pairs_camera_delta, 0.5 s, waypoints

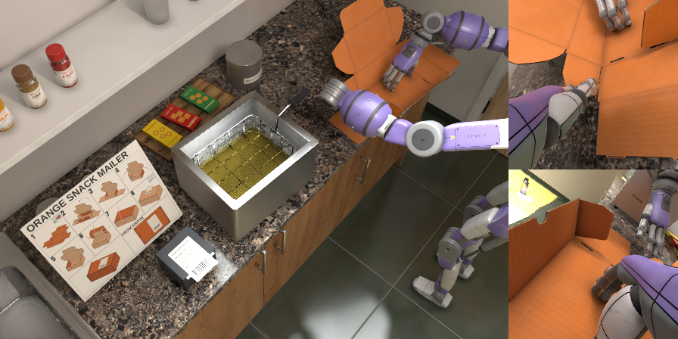R 514 -312 1775, -2 55 84, -74 55 -38, 82, tips 16 -2 124, 21 95 125, 3 95 125, -13 96 121. L 256 -173 1673, -10 61 79, -30 74 -61, 29, tips 56 -104 74, 24 -141 100, 4 -154 101, -18 -145 98. Base. Camera 2234, -1 -55 -83

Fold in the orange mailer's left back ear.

R: position x=+4 y=+8 z=+12 rotation rx=-0.4 ry=+0.9 rz=-1.0 grip=-16 thumb thumb_x=+2 thumb_y=+13 thumb_z=+1 index index_x=+0 index_y=+0 index_z=+0 middle middle_x=+1 middle_y=-9 middle_z=+1 ring ring_x=+0 ring_y=+0 ring_z=+0 | L: position x=+12 y=-11 z=+10 rotation rx=-0.1 ry=+0.4 rz=+0.4 grip=+1 thumb thumb_x=+0 thumb_y=+0 thumb_z=+0 index index_x=+3 index_y=-3 index_z=-4 middle middle_x=+0 middle_y=+0 middle_z=+0 ring ring_x=+0 ring_y=+1 ring_z=+1 | base forward=+0 left=+0 turn_left=+0.0
